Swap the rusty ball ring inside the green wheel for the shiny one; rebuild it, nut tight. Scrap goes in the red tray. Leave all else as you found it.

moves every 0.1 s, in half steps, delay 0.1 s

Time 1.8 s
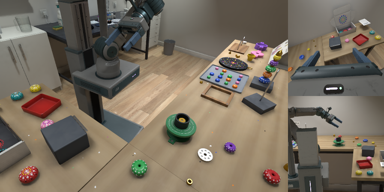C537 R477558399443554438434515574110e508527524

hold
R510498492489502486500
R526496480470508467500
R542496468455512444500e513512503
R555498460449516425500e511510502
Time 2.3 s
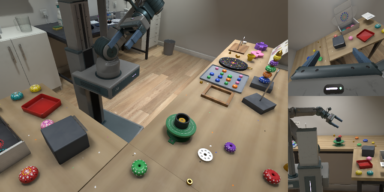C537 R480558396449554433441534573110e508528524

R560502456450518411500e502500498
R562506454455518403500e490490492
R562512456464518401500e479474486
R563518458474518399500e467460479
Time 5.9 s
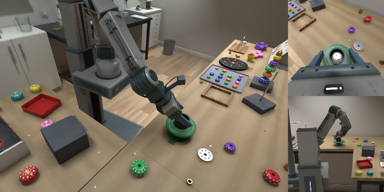C537 R546613367572569510514500401084e459524422

R500528500
R500514500
hold
hold
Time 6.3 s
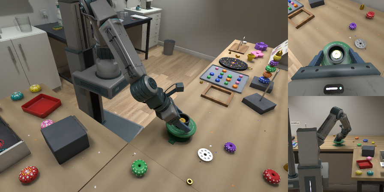C537 R546618367572569510514500401084e459527419

R500500500500500500460
R500500500500500500460
R500500500500500500460
R498500502500500500490
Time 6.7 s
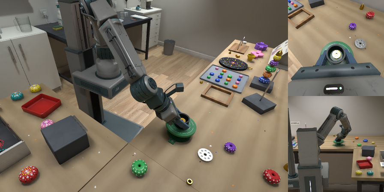C537 R546618367572569510513500401055e459527419

R498500502500500500490
R500500502500500500490
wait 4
R500474502
R501450506
R505444534500502500500
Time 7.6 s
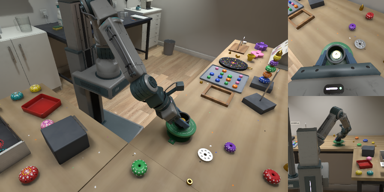C537 R546615367572569510514500401055e459526419

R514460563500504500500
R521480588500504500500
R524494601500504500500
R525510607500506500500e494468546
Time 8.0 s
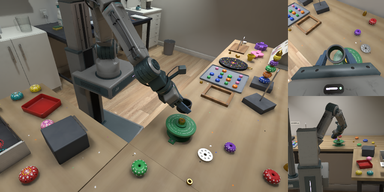C537 R549608381572569508511500401055e459517429

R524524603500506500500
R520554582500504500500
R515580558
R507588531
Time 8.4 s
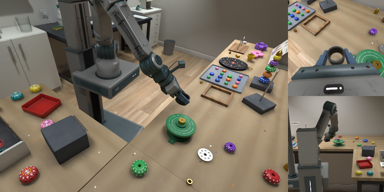C537 R554615400572569505507499400054e458513435

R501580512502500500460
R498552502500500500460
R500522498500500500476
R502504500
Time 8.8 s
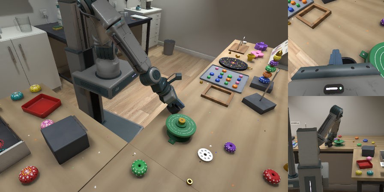C537 R554628402572569505507499400000e455523422

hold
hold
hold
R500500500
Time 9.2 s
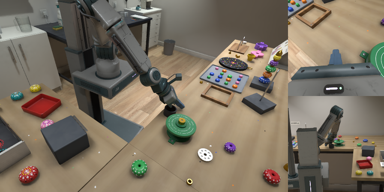C537 R554629402572569505507500400000e455524421

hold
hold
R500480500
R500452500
